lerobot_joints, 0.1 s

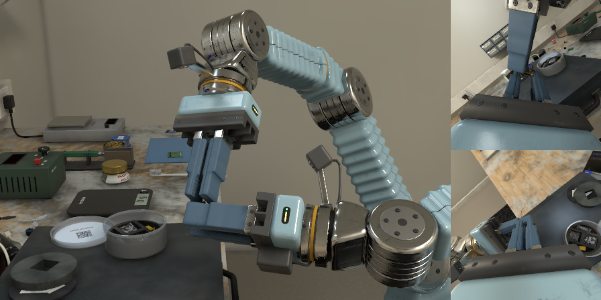R joints 27 8 39 69 -8 66 168, 572 -255 961, 63 32 -71, 31 -94 -15, 8. L joints -57 39 -31 81 115 37 17, 582 -252 926, 45 -89 0, -63 -32 -70, 24. Torso joints 241. Camera 968 149 1181, -70 -65 -29, -68 73 -1
{"right_j1.pos": 27.3, "right_j2.pos": 8.0, "right_j3.pos": 39.0, "right_j4.pos": 68.9, "right_j5.pos": -8.3, "right_j6.pos": 65.8, "right_j7.pos": 168.3, "right_grip.pos": 9, "left_j1.pos": -56.9, "left_j2.pos": 39.4, "left_j3.pos": -30.7, "left_j4.pos": 81.4, "left_j5.pos": 114.8, "left_j6.pos": 36.6, "left_j7.pos": 17.4, "left_grip.pos": 26, "t1.pos": 240.8}

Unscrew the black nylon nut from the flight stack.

{"right_j1.pos": 28.2, "right_j2.pos": 7.9, "right_j3.pos": 40.8, "right_j4.pos": 69.3, "right_j5.pos": -9.3, "right_j6.pos": 65.8, "right_j7.pos": 146.6, "right_grip.pos": 0, "left_j1.pos": -56.9, "left_j2.pos": 39.4, "left_j3.pos": -30.7, "left_j4.pos": 81.4, "left_j5.pos": 114.8, "left_j6.pos": 36.6, "left_j7.pos": 17.3, "left_grip.pos": 14, "t1.pos": 240.8}
